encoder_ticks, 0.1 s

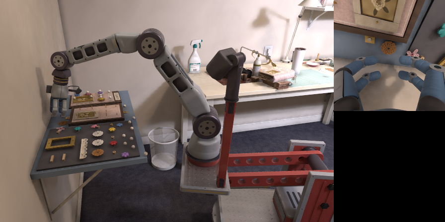R joints -4 29 78 9 60 -123, 983 80 869, 22 16 -96, -55 84 1, 42, tips 18 -31 133, 18 27 131, -18 27 130, -18 -27 131. Torso joints 153. Base. Camera 387 1019 1382, 9 -89 -44, -99 -11 0
2005,2380,2935,2154,2727,647,42,18,-31,133,18,27,131,-18,27,130,-18,-27,131,153,0,0,2048

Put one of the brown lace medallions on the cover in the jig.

2004,2383,2949,2156,2710,644,41,19,-30,131,18,25,129,-18,24,129,-18,-24,129,153,0,0,2048
